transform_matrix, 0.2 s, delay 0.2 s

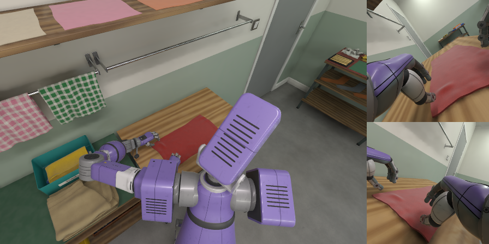R 359 199 61, 58 15 -80, 79 -35 50, 31, tips 14 24 124, 21 70 125, 4 70 125, -13 71 122. L 484 321 62, 36 -35 -86, -63 60 -50, 32, tips 15 -24 124, 21 -70 125, 4 -70 125, -13 -71 122. Base. Camera -186 101 1052, 66 4 -75, 8 -100 2
right matrix: 0.203 0.792 0.576 0.359 0.925 -0.349 0.153 0.199 0.323 0.502 -0.803 0.061; gripper: 0.031; thumb: 0.014 0.024 0.124; index: 0.021 0.070 0.125; middle: 0.004 0.070 0.125; ring: -0.013 0.071 0.122
left matrix: -0.690 -0.627 0.362 0.484 -0.724 0.596 -0.347 0.321 0.002 -0.502 -0.865 0.062; gripper: 0.032; thumb: 0.015 -0.024 0.124; index: 0.021 -0.070 0.125; middle: 0.004 -0.070 0.125; ring: -0.013 -0.071 0.122
base: 0.000 0.000 0.000

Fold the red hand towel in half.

right matrix: 0.203 0.791 0.577 0.359 0.924 -0.350 0.155 0.198 0.324 0.502 -0.802 0.061; thumb: 0.015 0.023 0.124
left matrix: -0.690 -0.627 0.362 0.484 -0.724 0.597 -0.346 0.320 0.001 -0.501 -0.866 0.062; thumb: 0.015 -0.023 0.124; middle: 0.004 -0.071 0.125
base: 0.028 -0.047 0.102
